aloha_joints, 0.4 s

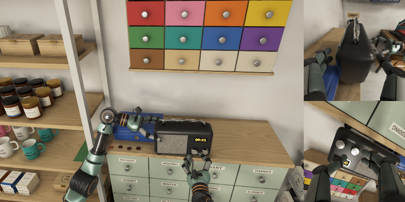R joints 55 122 129 -90 42 109, 412 -350 1059, 100 5 0, -4 87 -50, 34, tips 0 -26 145, 12 25 146, -12 25 147. L joints 118 -19 34 -111 89 -115, 499 -186 1127, 5 -95 -31, -100 -5 0, 110, tips 0 64 145, 12 -63 147, -12 -63 147. Torso joints 227. Camera -247 -252 1715, 86 11 -50, 12 -99 -2
[2.055, -0.340, 0.590, -1.945, 1.548, -2.004, 0.87, 0.000, 0.064, 0.145, 0.012, -0.063, 0.147, -0.012, -0.063, 0.147, 0.958, 2.131, 2.259, -1.574, 0.729, 1.904, 0.27, 0.000, -0.026, 0.145, 0.012, 0.025, 0.146, -0.012, 0.025, 0.147, 0.227]

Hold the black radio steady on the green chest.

[2.054, -0.340, 0.592, -1.945, 1.549, -2.003, 0.68, 0.000, 0.051, 0.145, 0.012, -0.050, 0.147, -0.012, -0.050, 0.147, 0.958, 2.092, 2.257, -1.599, 0.752, 1.558, 0.29, 0.000, -0.027, 0.145, 0.012, 0.026, 0.146, -0.012, 0.027, 0.147, 0.227]
